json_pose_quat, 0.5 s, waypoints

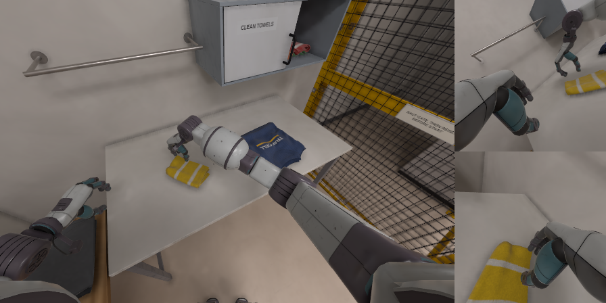R 683 248 101, -2 -4 -100, 58 81 -4, 56, tips 21 20 153, 30 96 154, 6 97 154. L 394 463 195, 47 3 -88, -88 -5 -47, 47, tips 22 -24 153, 30 -91 155, 6 -92 155. Base. Head 0 48. Camera 118 0 759, 67 0 -74, 0 -100 0
{"right": {"position": [0.683, 0.248, 0.101], "rotation": [0.003, -0.307, -0.951, 0.021], "gripper": 0.056, "thumb": [0.021, 0.020, 0.153], "index": [0.030, 0.096, 0.154], "middle": [0.006, 0.097, 0.154]}, "left": {"position": [0.394, 0.463, 0.195], "rotation": [0.179, -0.707, 0.665, -0.164], "gripper": 0.047, "thumb": [0.022, -0.024, 0.153], "index": [0.030, -0.091, 0.155], "middle": [0.006, -0.092, 0.155]}, "base": [0.000, 0.000, 0.000], "head": [-0.001, 0.837]}

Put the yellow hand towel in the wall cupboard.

{"right": {"position": [0.676, 0.302, 0.046], "rotation": [0.009, -0.206, -0.977, 0.050], "gripper": 0.057, "index": [0.030, 0.097, 0.154]}, "left": {"position": [0.394, 0.462, 0.195], "thumb": [0.022, -0.024, 0.154], "index": [0.030, -0.092, 0.155]}, "head": [-0.001, 0.835]}
